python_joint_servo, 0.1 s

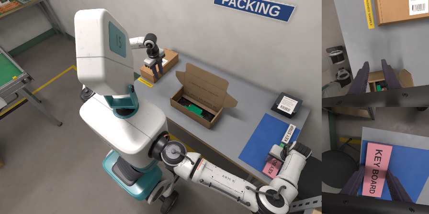R joints 94 85 -112 80 -86 64 -4, 415 -600 18, 14 -1 -99, 3 100 0, 57. L joints 98 44 -84 104 -85 97 -32, 465 191 200, 9 -1 -100, 100 -4 9, 34. Torso joints 325. Base. Camera -110 -385 976, 40 43 -81, 62 -78 -10
right.servo_j([1.641, 1.483, -1.950, 1.390, -1.497, 1.125, -0.075])
right.gripper.move(0.057)
left.servo_j([1.719, 0.769, -1.472, 1.824, -1.491, 1.691, -0.553])
left.gripper.move(0.034)
torso.move(0.325)
base.move(0.000, 0.000, 0.000)

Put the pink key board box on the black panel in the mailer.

right.servo_j([1.664, 1.498, -1.926, 1.406, -1.511, 1.171, -0.069])
right.gripper.move(0.055)
left.servo_j([1.719, 0.770, -1.471, 1.825, -1.491, 1.691, -0.553])
